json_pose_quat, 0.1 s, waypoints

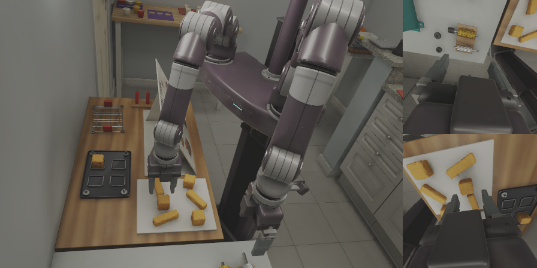R 415 101 97, 0 0 -100, 92 -38 0, 54. L 344 405 226, -1 0 -100, -40 -92 1, 94. Base. Camera 753 642 822, -51 -61 -61, -83 54 15
{"right": {"position": [0.415, 0.101, 0.097], "rotation": [0.002, 0.832, 0.555, -0.001], "gripper": 0.054}, "left": {"position": [0.344, 0.405, 0.226], "rotation": [0.002, 0.979, -0.206, -0.003], "gripper": 0.094}, "base": [0.000, 0.000, 0.000]}

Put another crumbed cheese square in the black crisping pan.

{"right": {"position": [0.409, 0.107, 0.088], "rotation": [0.003, 0.819, 0.573, -0.003]}, "left": {"position": [0.344, 0.404, 0.226], "rotation": [0.001, 0.979, -0.203, -0.003]}, "base": [0.001, 0.000, 0.001]}
